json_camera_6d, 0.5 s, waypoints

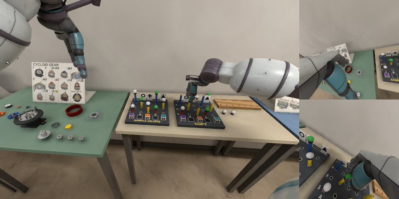R 263 -11 747, -1 83 56, 7 -56 83, 16, tips 22 39 153, 33 76 154, 9 75 155. L -249 -118 426, 0 83 56, 50 48 -72, 119, tips 22 14 152, 30 -130 154, 6 -130 154. Base. Camera 1349, 0 -83 -56
{"right": {"position": [0.263, -0.011, 0.747], "rotation": [-0.998, -0.047, 0.052, 0.069, -0.560, 0.826], "gripper": 0.016, "thumb": [0.022, 0.039, 0.153], "index": [0.033, 0.076, 0.154], "middle": [0.009, 0.075, 0.155]}, "left": {"position": [-0.249, -0.118, 0.426], "rotation": [0.863, -0.281, 0.419, 0.505, 0.481, -0.717], "gripper": 0.119, "thumb": [0.022, 0.014, 0.152], "index": [0.030, -0.130, 0.154], "middle": [0.006, -0.130, 0.154]}, "base": [0.000, 0.000, 0.000]}

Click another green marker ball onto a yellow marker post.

{"right": {"position": [0.263, -0.005, 0.751], "rotation": [-0.998, -0.048, 0.052, 0.070, -0.566, 0.822], "gripper": 0.002, "thumb": [0.023, 0.049, 0.150], "index": [0.033, 0.070, 0.153], "middle": [0.009, 0.071, 0.153]}, "left": {"position": [-0.249, -0.118, 0.425], "rotation": [0.863, -0.283, 0.418, 0.505, 0.483, -0.715], "gripper": 0.119, "thumb": [0.022, 0.014, 0.152], "index": [0.030, -0.130, 0.154], "middle": [0.006, -0.130, 0.154]}, "base": [0.000, 0.000, 0.000]}
